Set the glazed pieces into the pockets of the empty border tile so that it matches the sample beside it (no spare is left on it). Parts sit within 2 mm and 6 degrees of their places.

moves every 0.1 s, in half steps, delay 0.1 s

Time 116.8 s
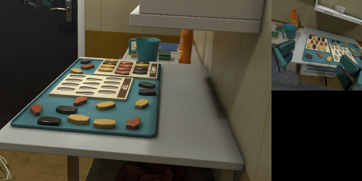C519 R406533629588543480478500402112e383463533

hold
R502502499
R511510491500504504500e499500494
R528522477500510512500e495498484
R547536461501514518500e494496474
R560550444502520524500e495496464
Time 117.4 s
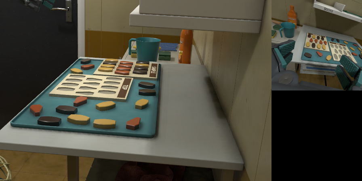C519 R412538625584549475472498404112e382462530

R570560429505526529500e494498457
R574566416509530532500e490498450
R571566408513532534500e487498445
R568564402516534532500e486498441
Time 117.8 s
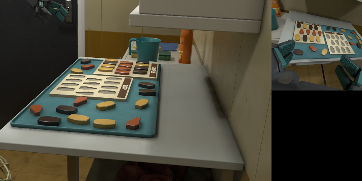C519 R425550610567565464456496410112e380462520

R563558406522534529500e486498444
R555552412522532526500e485498446
R546542420521530520500e486500452
R535536433518526515500e489502460
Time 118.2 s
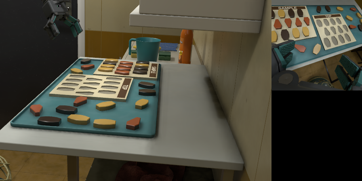C519 R438562590542582462436497423112e377462509

R526526450515520510500e490500471
R517514469510512506500e493500481
R506504487e497500490
Re499500498
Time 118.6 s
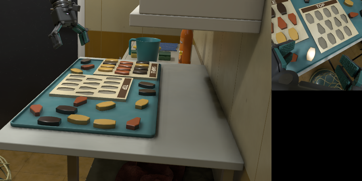C519 R443567580532588466427500432112e376462505

R499500503500500500500
hold
R500502500
R503530501
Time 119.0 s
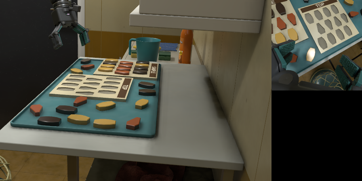C519 R443567580532589466427500432112e376462505

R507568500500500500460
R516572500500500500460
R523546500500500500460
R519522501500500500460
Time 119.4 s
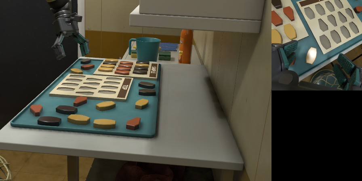C519 R446579580531589466426500432078e382466508

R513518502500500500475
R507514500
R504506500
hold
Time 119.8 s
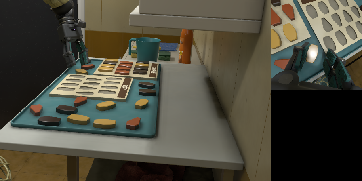C519 R448582580531589466426500432047e385468509

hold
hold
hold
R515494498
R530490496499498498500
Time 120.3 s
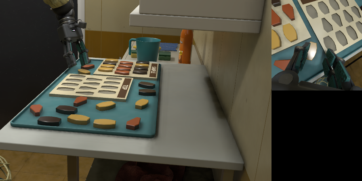C519 R449582580532589466426500432047e385468509

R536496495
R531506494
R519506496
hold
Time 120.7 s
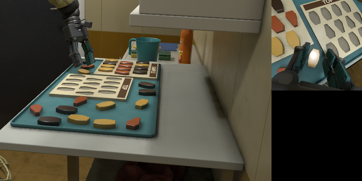C519 R456582579532588466427500432047e387470509

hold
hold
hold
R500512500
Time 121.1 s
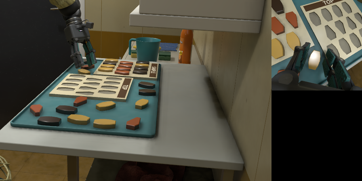C519 R456582579532588466427500432047e387470509

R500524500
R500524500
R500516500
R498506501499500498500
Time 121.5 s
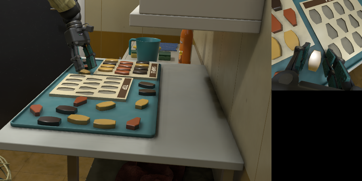C519 R456586579532588466427500432047e389471510

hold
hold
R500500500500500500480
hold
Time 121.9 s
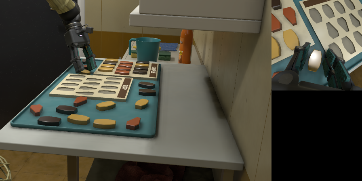C519 R456587579533588465427500432041e388471510

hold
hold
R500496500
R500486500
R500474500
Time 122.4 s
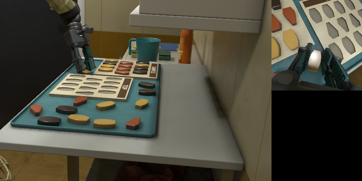C519 R456586579533588465427500432035e388470510

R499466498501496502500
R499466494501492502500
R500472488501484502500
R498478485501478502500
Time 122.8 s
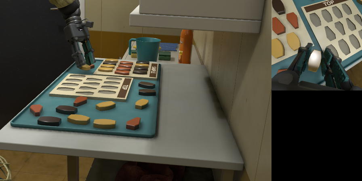C519 R455580578534588467430500429035e384469505

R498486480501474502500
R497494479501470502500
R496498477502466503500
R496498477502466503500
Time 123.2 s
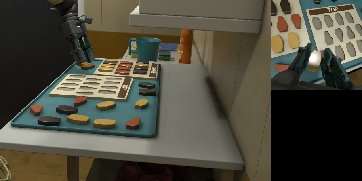C519 R455577574539589475446500416035e381470493

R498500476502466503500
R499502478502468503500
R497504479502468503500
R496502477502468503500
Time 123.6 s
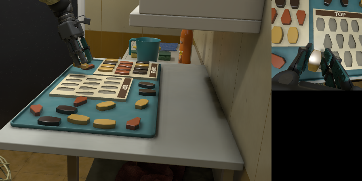C519 R454577568541590488472500404035e378475480

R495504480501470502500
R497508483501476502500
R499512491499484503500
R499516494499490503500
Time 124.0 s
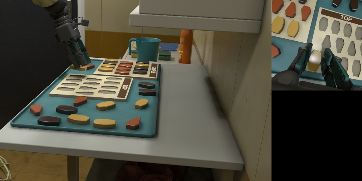C519 R454579565542591496489501401035e376480470

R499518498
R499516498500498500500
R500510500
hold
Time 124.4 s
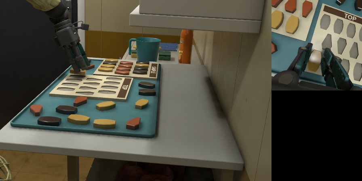C519 R454582564541591497492500400035e377481470

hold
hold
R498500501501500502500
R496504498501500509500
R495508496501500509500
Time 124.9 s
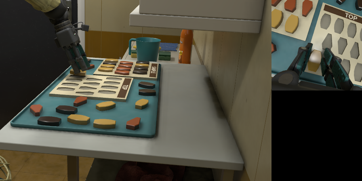C519 R453583564539592497492500400035e377482469

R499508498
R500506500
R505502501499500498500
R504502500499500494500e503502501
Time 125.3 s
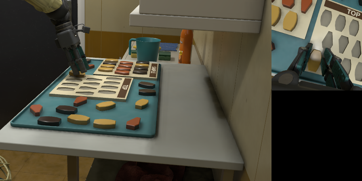C519 R453584563537593497492500400035e378483469

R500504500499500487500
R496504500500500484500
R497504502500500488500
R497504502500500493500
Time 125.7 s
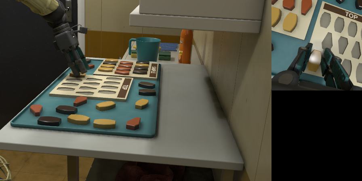C519 R453585563546589497492501400035e377481469

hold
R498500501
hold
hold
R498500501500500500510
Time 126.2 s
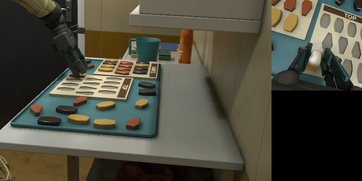C519 R453585563547588497492501400035e377481469

R500500500500500500505
hold
hold
hold
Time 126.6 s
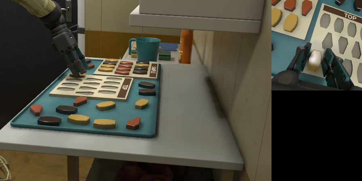C519 R453585563547588497492501400040e377481469

hold
R500494500
R500480500
R500470507499496498500
R499468522499490498500
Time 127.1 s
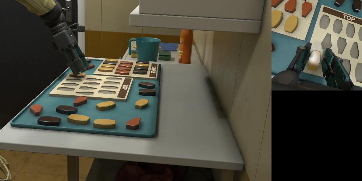C519 R453581564548588498494500400040e375480469

R500474539500480500505
R499482558500468500500
R498488575500458500500
R496488593500448500500
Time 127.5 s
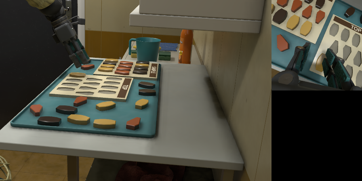C519 R453577576548588507515500401045e377480471

R496490600500444500500
R497494601502442499500
R495498602502442499500
R495502602502442499500
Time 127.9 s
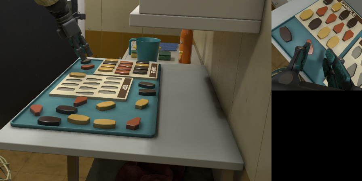C519 R452576600539588528558500419045e387486476

R494508601502442499500
R495512602502442499500
R497514594502446499500
R496518581502452499500
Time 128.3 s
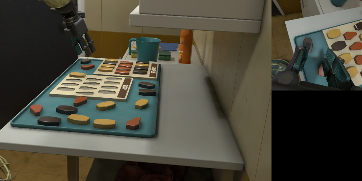C519 R451578618527587540583499445045e400497484

R497522562502464499500
R498522540503476501500
R498516524501486502500
R498508508
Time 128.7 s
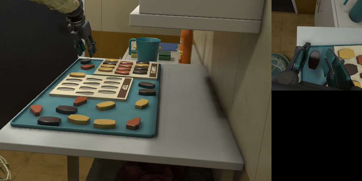C519 R451582628518587545593500463045e408506489

hold
hold
hold
R504506495502502499500
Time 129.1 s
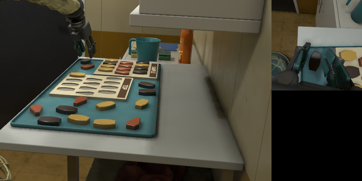C519 R451582628518587546593500463045e408506489

R505512493
R503516494
R502516499
R501514502
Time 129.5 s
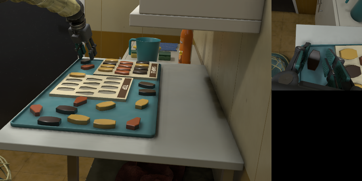C519 R451585627519587546592500462045e409507488

R498510501500500500482
hold
R500502500
hold
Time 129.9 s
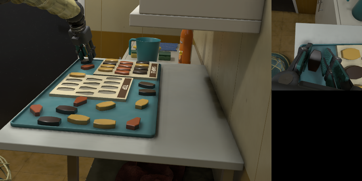C519 R451586627519587546592500462035e409508488

R500498500
R500486500
R499474498500502500500
R501466486500508500500
R501464469498516501500
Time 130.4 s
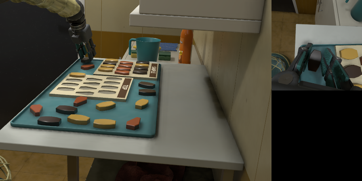C519 R451583627519587546592500461035e407505487

R502470443498526501500
R501476423498536501500
R503476401498546501500e435448448
R504476387497554502500e429446449
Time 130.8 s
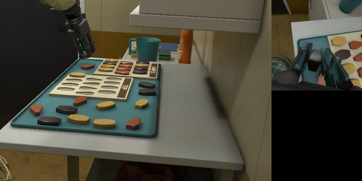C519 R452576610530587539578501438035e396496478

R503484382497556502500
R503492382497558502500
R502498381495558503500
R502502381496556505500
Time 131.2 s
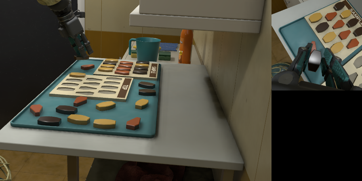C519 R452574585541588522546501411035e381486468

R504508380498558504500
R503514382498558504500
R502516400497550502500
R500518417497540502500
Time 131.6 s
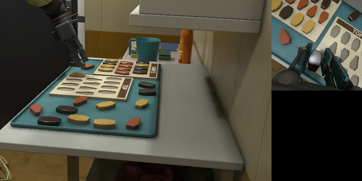C519 R452577560544589504508501400035e370482461

R502518439497530502500
R502518460499520503500e497508490
R502518483
R500518496
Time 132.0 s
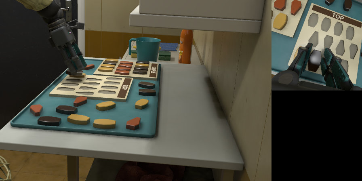C519 R452581551543590497492501400035e368483458

hold
R499504503
hold
hold
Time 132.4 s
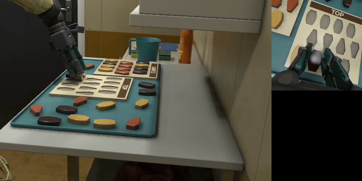C519 R452582551543590497492500400035e369483459

R500500500
R499504498499502505500
R498508497499502510500
R499510498501500509500
R498508501
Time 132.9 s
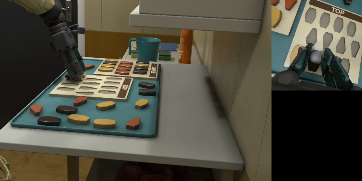C519 R452584550538592496491500400035e370484459

R501504502501500497500
R505502501500500496500
R503502501499500491500
R497504499499500487500
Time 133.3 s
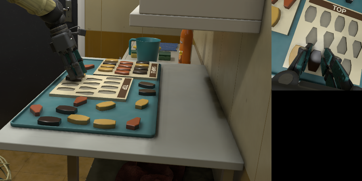C519 R452585550540592496491500400035e370484459

R497504499498500485500
R497504502500500488500
hold
hold
